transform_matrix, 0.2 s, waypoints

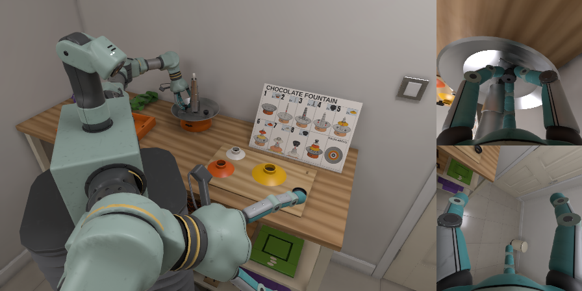R 258 -403 447, 80 19 -57, 46 -81 36, 142, tips 0 -82 147, 71 41 147, -71 41 147. L 371 679 95, 18 -18 -97, -18 96 -21, 20, tips 0 18 145, 15 -9 145, -16 -9 147. Camera 103 -636 820, 26 76 -59, 95 -32 0
right matrix: 0.394 0.458 0.796 0.258 0.551 -0.811 0.194 -0.403 0.735 0.363 -0.573 0.447; gripper: 0.142; thumb: 0.000 -0.082 0.147; index: 0.071 0.041 0.147; middle: -0.071 0.041 0.147
left matrix: -0.967 -0.175 0.184 0.371 -0.208 0.961 -0.180 0.679 -0.146 -0.212 -0.966 0.095; gripper: 0.020; thumb: 0.000 0.018 0.145; index: 0.015 -0.009 0.145; middle: -0.016 -0.009 0.147

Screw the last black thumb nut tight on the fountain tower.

right matrix: 0.394 0.458 0.797 0.258 0.552 -0.811 0.194 -0.403 0.735 0.363 -0.573 0.447
left matrix: -0.963 -0.191 0.192 0.371 -0.226 0.958 -0.179 0.680 -0.149 -0.215 -0.965 0.096; gripper: 0.005; thumb: 0.000 0.011 0.142; index: 0.006 -0.003 0.140; middle: -0.005 -0.003 0.140
